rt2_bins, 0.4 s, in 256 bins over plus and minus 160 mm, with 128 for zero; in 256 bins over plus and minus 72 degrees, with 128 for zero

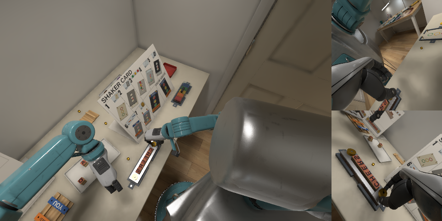R 394 29 846, 0 0 -100, 74 68 0, 10, tips 13 30 124, 15 65 126, 7 44 70. L 325 242 943, -5 3 -100, 98 18 -5, 34, tips 15 -22 124, 24 -71 125, 6 -71 125. Base. Camera 167 147 1528, 43 -33 -84, -55 -83 4

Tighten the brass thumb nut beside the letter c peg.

0 128 128 128 128 128 128 218 120 127 128 136 129 128 128 128 128 128 128 128 128 128 128 165 128 128 128 128 128 128 128 128 128 128 128 128
